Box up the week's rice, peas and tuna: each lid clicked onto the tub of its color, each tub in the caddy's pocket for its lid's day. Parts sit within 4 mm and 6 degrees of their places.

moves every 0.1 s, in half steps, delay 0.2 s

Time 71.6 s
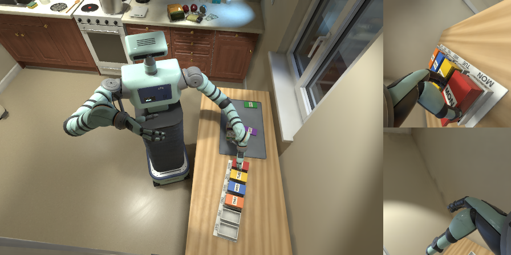C556 R475646349592524530534485407080t513490603i518589604m503590605e373688376 L583799378527596492527501596056t511495604i518427605m504427605e561761474

L510462527t500505500i500494500m500495500
L519468553t501505500m500496500
L530484576500502500500i500496500
L536502589
L538514596500502500500e495490577
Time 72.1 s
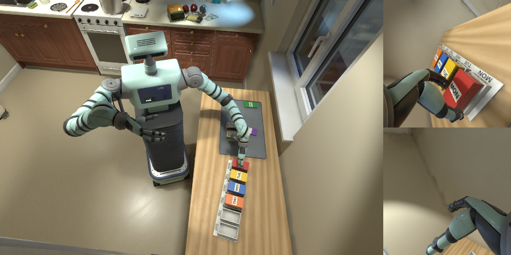C556 R474646349592524530534485407080t513490603i518589604m503590605e373688376 L586793384528596492527501596064t512499604i518422605m503422605e564758480

L538516598i500501500e489492576
L540516596502502500500e490488569
L540516596e486488564
L540516598502502498500
L538516598
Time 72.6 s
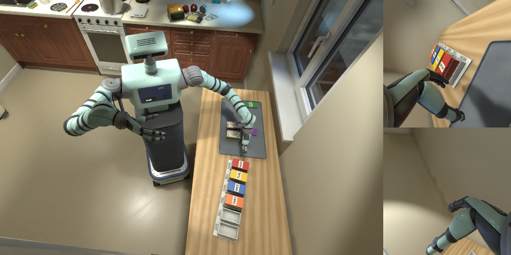C556 R475646349592524530534485407080t513490603i518589604m503590605e373688376 L597797410527596491529501596066t512500604i518421605m503422605e563754502

L538516598502502500500
L538516598502502500500
L538518594
L536520589502502498500
L529520572
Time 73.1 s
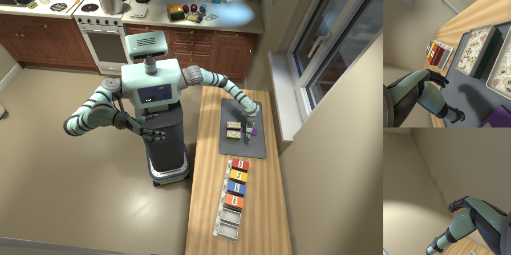C556 R475645349592524530534485407080t513490603i518589604m503590605e373688376 L608802437528596491531500595066t512500604i518422605m503422605e558751517

L518520547
L510516527
L502510512
L499502504500500500500
hold
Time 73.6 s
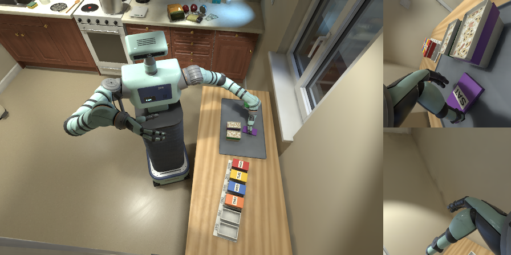C556 R475646349592524530534485407080t513490603i518589604m503590605e373688376 L615808454528595491532499595066t512500604i518422605m503422605e555752520

hold
L496510501
L494522499
L494522499
L496520503t500497500i500503500m500503500
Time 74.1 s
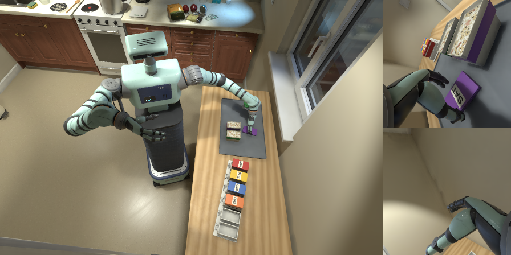C556 R475646349592524530534485407080t513490603i518589604m503590605e373688376 L615810454528596491532499595066t512500604i518422605m503422605e555753520

L498516502t500491500i500509500m500508500
L498512502t500488500i500512500m500512500
L499510504t500497500i500503500m500501500
Lt501487499i500511500m500503499
Lt502473496i500520499m500508498
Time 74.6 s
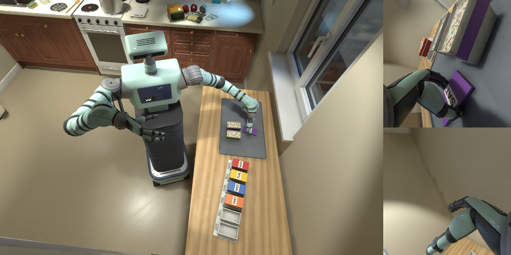C556 R474645349592524530534485407080t513490603i518589604m503590605e373688376 L614815453528595490532500595056t513494604i517424605m503427605e554755517

Lt502465493i501526497m500513498
Lt502468493m500514498
L501504504t502467491i501528496m501518497
L501484504
L501456504t502466491
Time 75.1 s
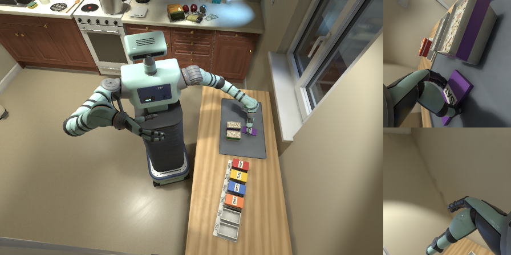C556 R474646349592524530534485407080t513490603i518589604m503590605e373688376 L614815453528595490532501595052t513490605i517426605m503426605e554756517

L500420502502494500500
L492400502500488500500t503463490i499523496m500514497e506456540
L472406502500486500500
L452422504500486500500
L426452507500486500500
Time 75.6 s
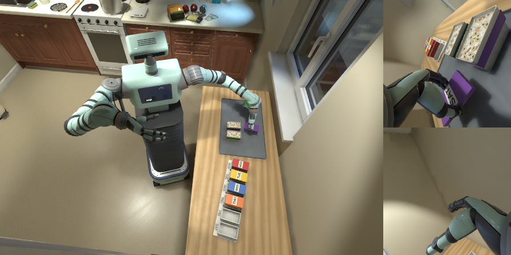C556 R475645349592524530534485407080t513490603i518589604m503590605e373688376 L615801454529596493527499596051t512493605i519429605m504428605e555748524

L402480512500484500500
L394496511498484500500e432506548
L400504510498486500500e432516536
L426510509498490502500e448516523
L454514505
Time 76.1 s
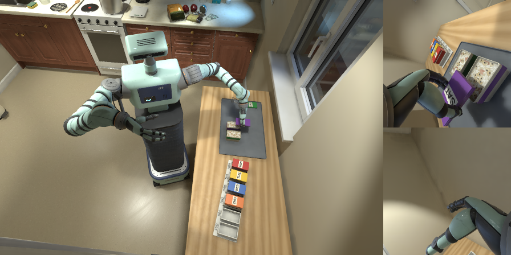C556 R475646349592524530534485407080t513490603i518589604m503590605e373688376 L594790456530595497513499599051t512492605i518429605m504428605e544742539

L478512502500498500500
L492508502
L498502500500500502500
L498498500
hold
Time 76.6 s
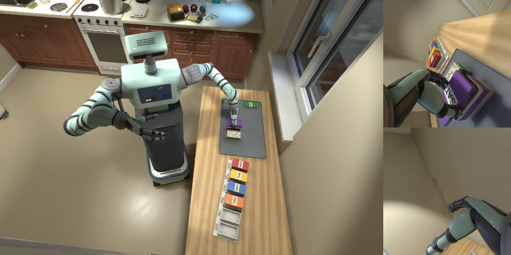C556 R474646349592524530534485407080t513490603i518589604m503590605e373688376 L582794457530595498507499600051t512492605i518429605m504428605e534746542

Lt505463490m499514497
L498498502
L498506502498500500500
L498514502495500503500
L500514502
